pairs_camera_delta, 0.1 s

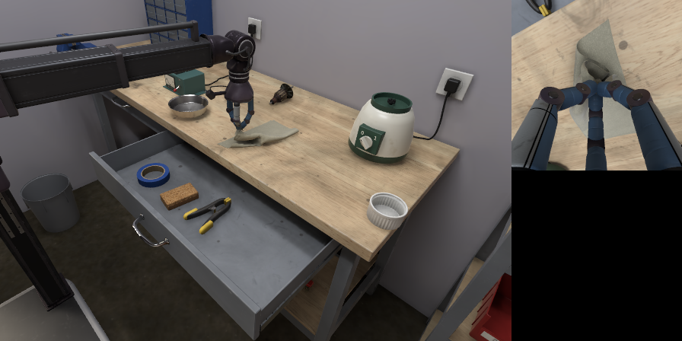R -54 -149 1020, -3 79 61, 13 -60 79, 0, tips 0 -7 146, 5 5 146, -9 4 147. Camera 727, 3 -79 -61

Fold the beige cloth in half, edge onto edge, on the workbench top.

position x=+43 y=+1 z=+1 rotation rx=+0.2 ry=-5.6 rz=-4.3 grip=+30 thumb thumb_x=+0 thumb_y=+24 thumb_z=-16 index index_x=-27 index_y=-18 index_z=-25 middle middle_x=+32 middle_y=-17 middle_z=-26
